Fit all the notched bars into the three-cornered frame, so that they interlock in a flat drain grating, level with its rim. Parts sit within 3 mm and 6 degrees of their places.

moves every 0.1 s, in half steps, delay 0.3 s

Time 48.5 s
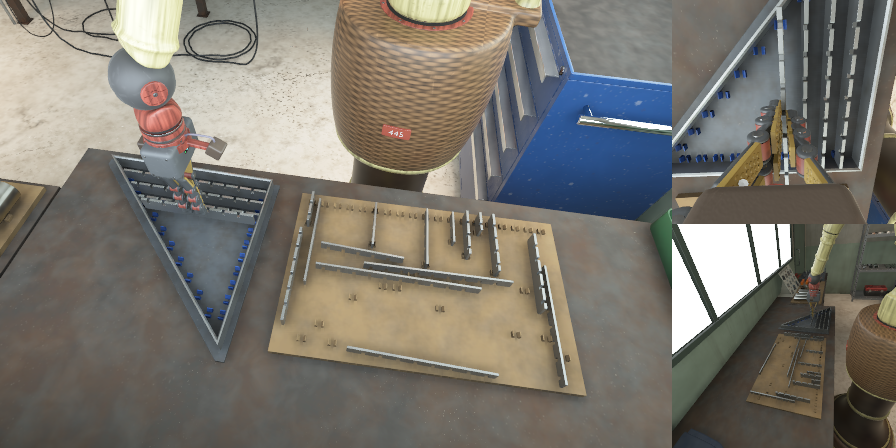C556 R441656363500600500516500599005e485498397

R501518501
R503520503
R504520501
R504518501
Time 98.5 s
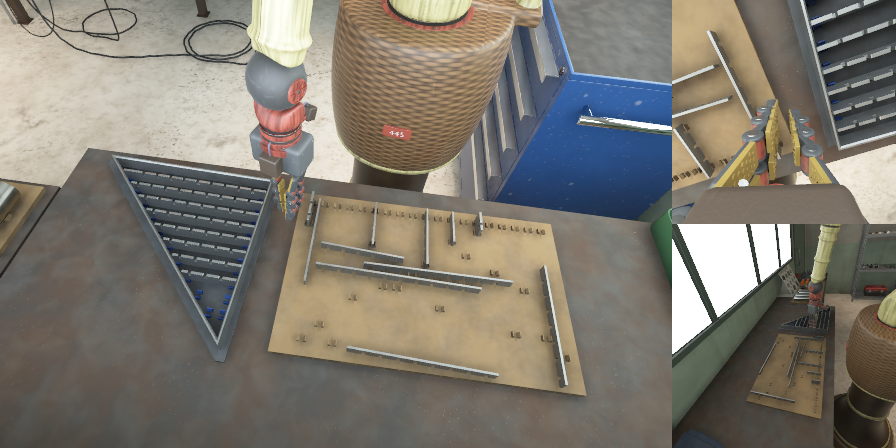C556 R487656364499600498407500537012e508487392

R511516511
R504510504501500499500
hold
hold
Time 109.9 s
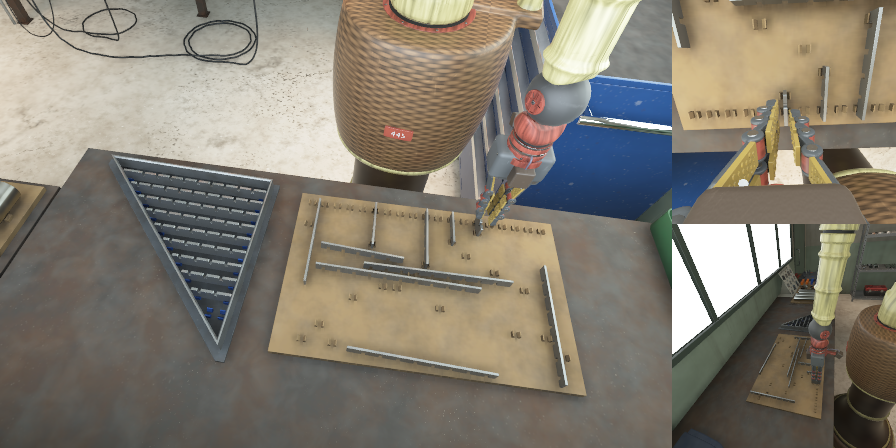C556 R585660364500600500401500512012e576488386

R499506504
R497516503
R497518503
R500512500
R499506501
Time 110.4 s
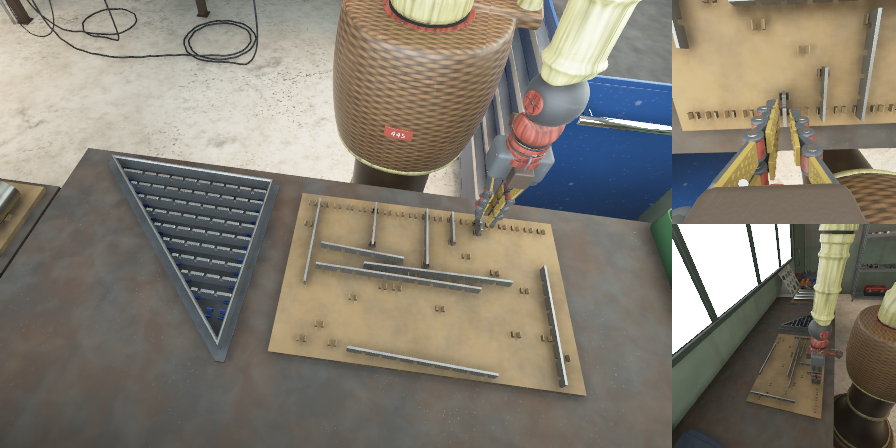C556 R585660364500600500401500512012e576489385

R499504504
hold
hold
hold
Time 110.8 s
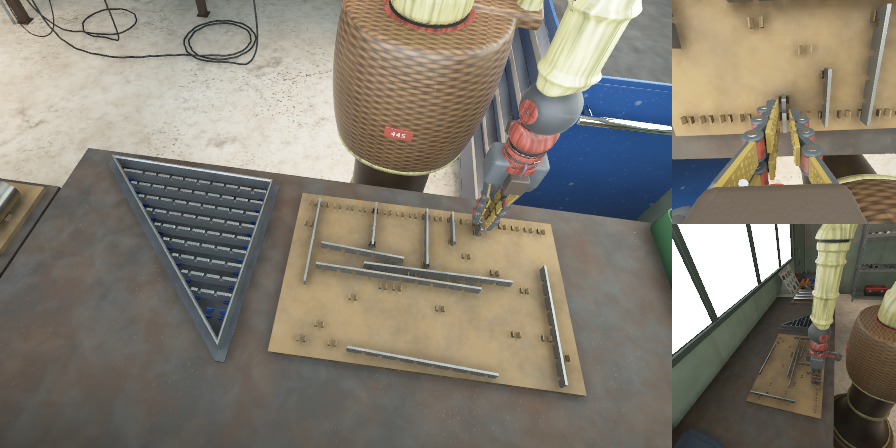C556 R584664364500600500401500512012e577492383

R499496501499500499488
hold
hold
hold
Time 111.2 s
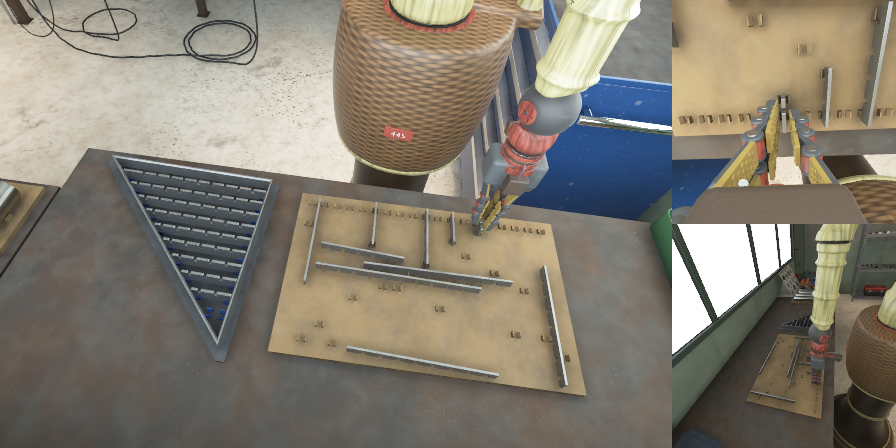C556 R584664364500600500401500512012e577493383

hold
hold
hold
hold
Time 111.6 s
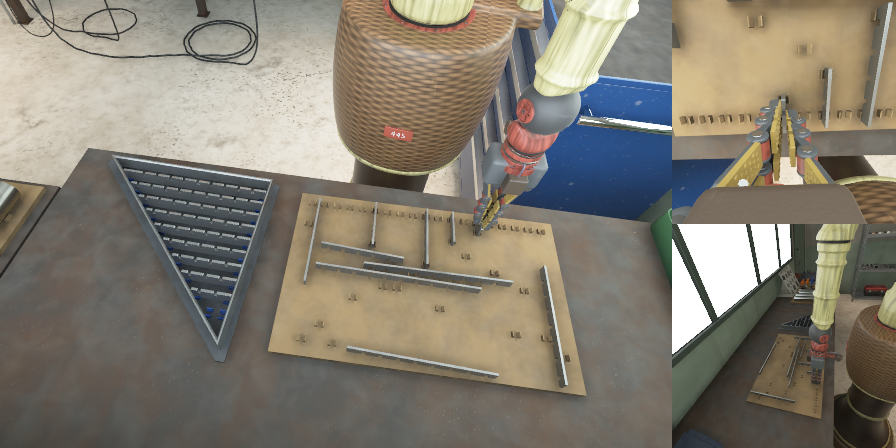C556 R584664364501600499401501512005e577492383

hold
hold
R499486501
R499474501
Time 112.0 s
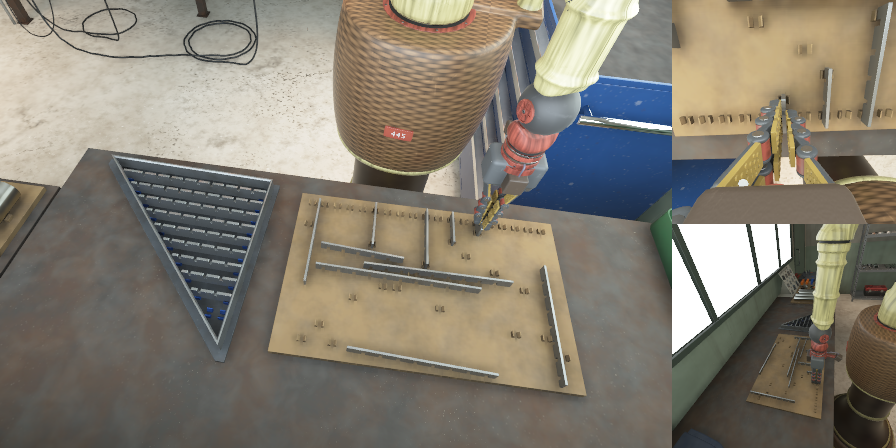C556 R584664364501600499401501512004e577492383

R499464501
R496460501
R483462497
R468466490500502500500
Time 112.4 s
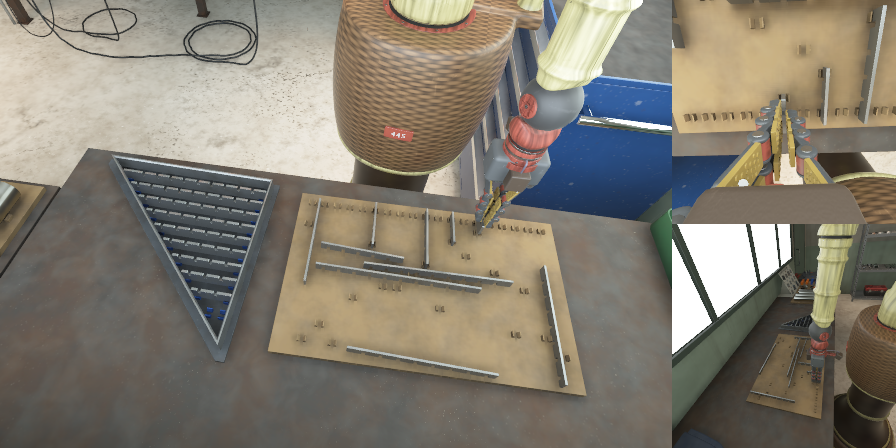C556 R584661364501600499401501512004e576490384

R445476481500510500500
R425484475501518501500
R406490467501528501500
R390492459499536501500
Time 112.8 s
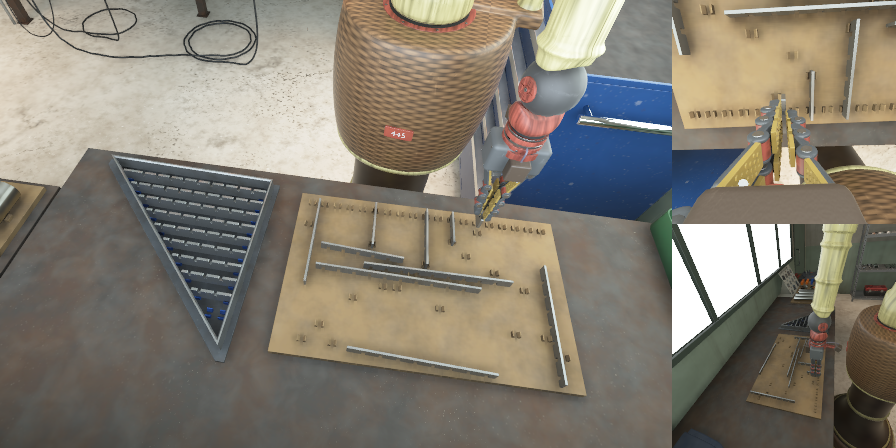C556 R580654362501600499401501514004e572484388

R382496459499542501500
R380498461500546503500
R379498459500548503500
R380498458499550504500
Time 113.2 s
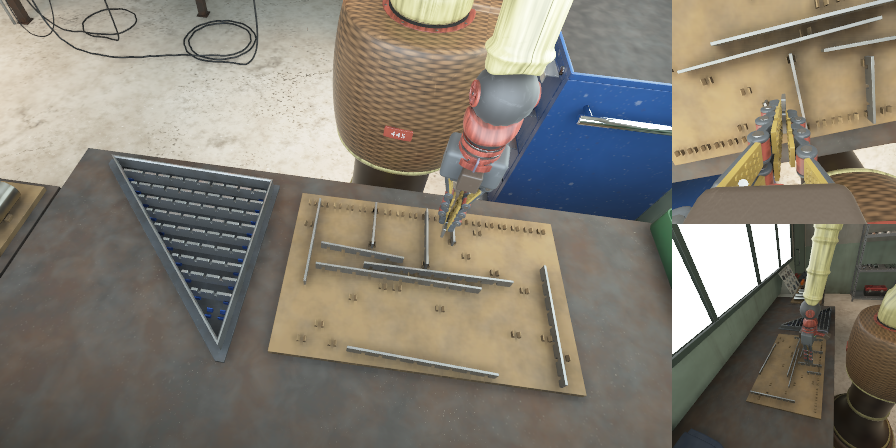C556 R559652354502600499406502535004e558483385

R380498458500552503500
R380498458500554503500
R380498458500554503500
R380498458500554503500
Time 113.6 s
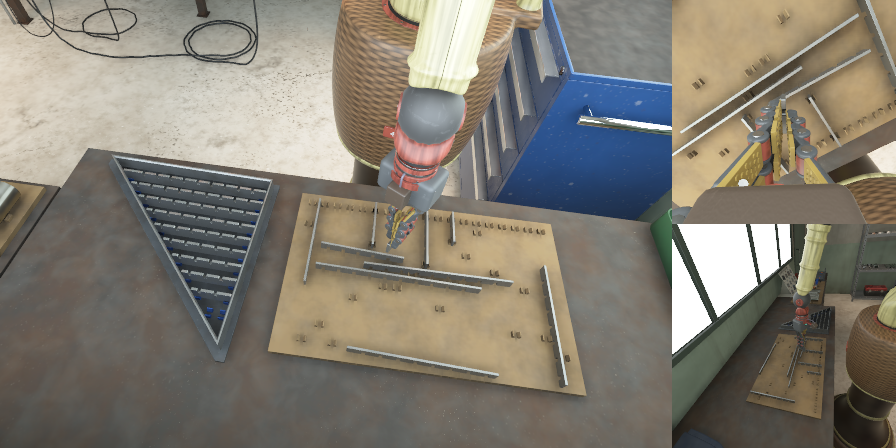C556 R533652345501600499425501566004e541485382

R380496458500554503500
R379496456500552503500
R379498456500550503500
R380498458500548503500
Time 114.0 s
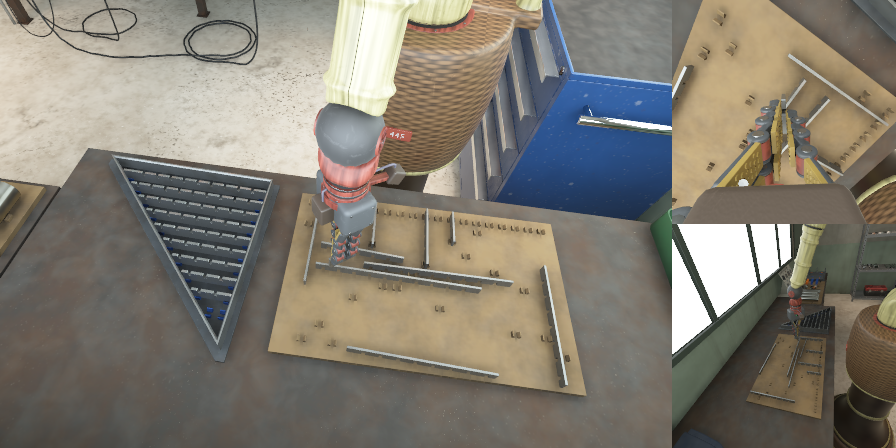C556 R507652335501600500457501590004e526489379

R382498456500544503500
R386498458500540503500
R400500464499532501500
R417500470497524503500
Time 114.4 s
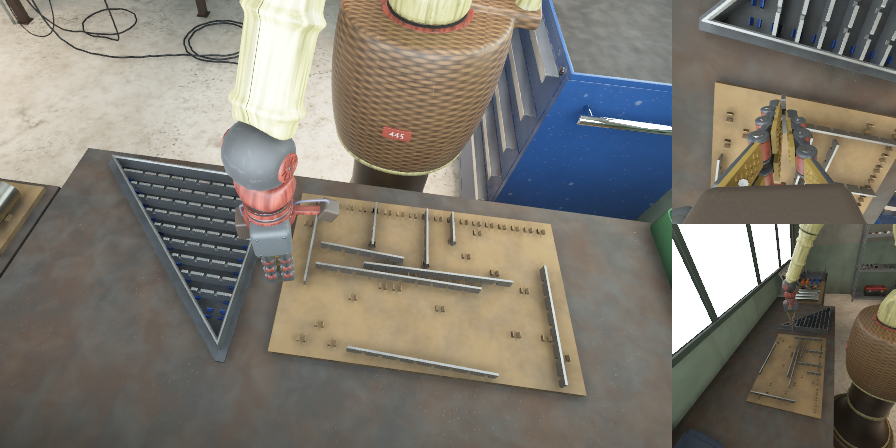C556 R481652325501600500492500600004e512495377

R438500477499516504500
R456500484
R475504491
R489508497
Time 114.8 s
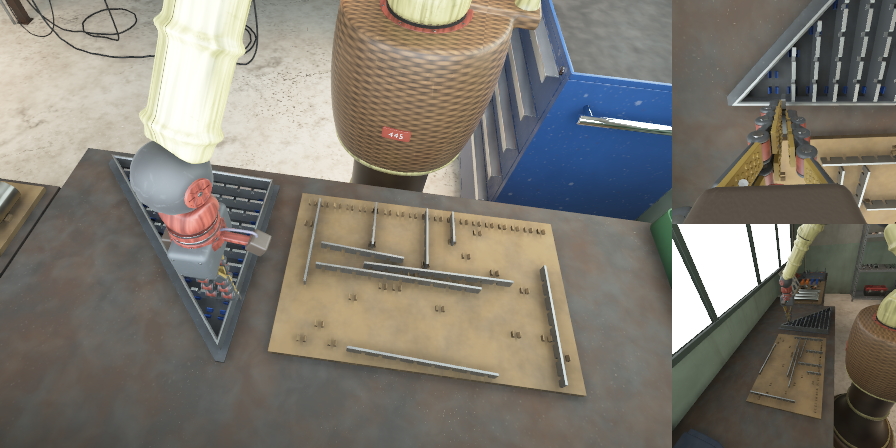C556 R461653317501600500514500599004e501503375

R496506499
hold
hold
hold
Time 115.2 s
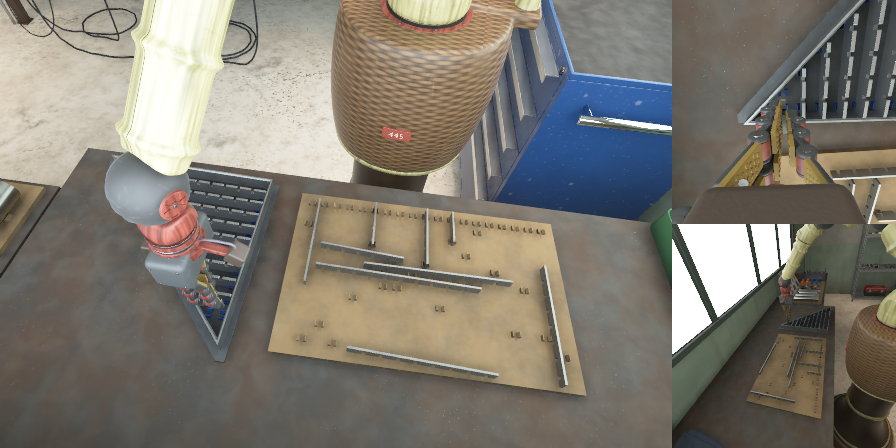C556 R455655315500600500515500599004e498507373

hold
R504496501
R506496500
hold
R504494501
hold
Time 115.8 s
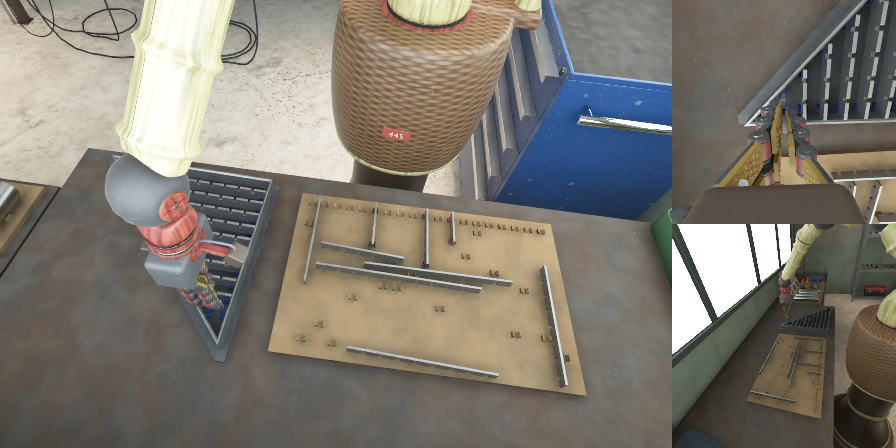C556 R455655315499600500515501599004e497508373

hold
R501504501499502499500
R501514501
R500520503
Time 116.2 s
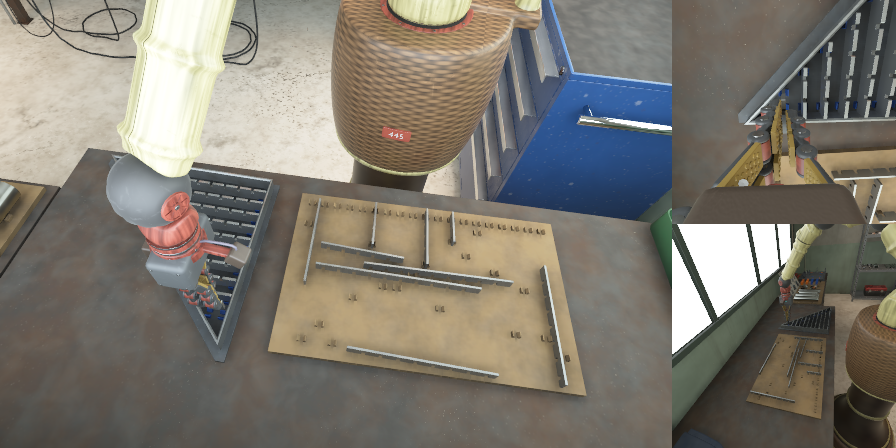C556 R456655315499600500515501599004e498508373

R501522501
R501522501
R504520501
R504514501
